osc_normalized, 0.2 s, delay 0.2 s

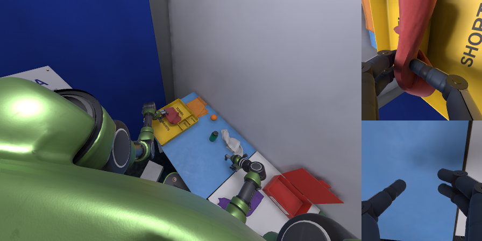R 390 -223 92, 6 12 -99, -47 -87 -14, 44, tips 0 -31 145, 12 30 146, -12 30 146. L 550 392 92, 60 -33 -73, -64 35 -68, 3, tips 0 -8 140, 12 -28 146, -12 -29 146. Base. Camera 94 28 1001, 45 21 -87, 42 -91 0

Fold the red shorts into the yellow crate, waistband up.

[0.000, 0.000, 0.000, 0.000, 0.000, 0.000, 0.30, 0.000, 0.000, 0.000, 0.000, 0.000, 0.000, 0.000, 0.000, 0.000, -0.065, 0.035, -0.029, -0.005, -0.014, 0.001, 1.00, 0.000, 0.000, 0.000, 0.000, 0.000, 0.000, 0.000, 0.000, 0.000, 0.000, 0.000, 0.000]
